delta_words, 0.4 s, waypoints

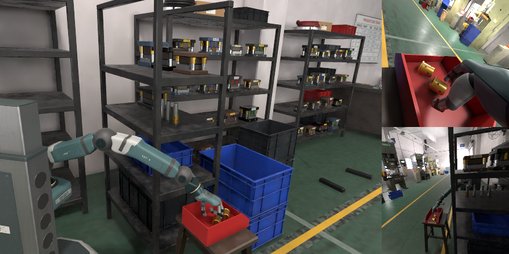R 130 708 1036, 12 98 13, 95 -8 -30, 37, tips 15 10 124, 15 82 125, 6 44 74. Camera 1307, 1 28 96, 100 -5 0

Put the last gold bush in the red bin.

R left 61 up 86 away 9 tipaway 11 cw 12 close 7t500504500i500497500m499500500
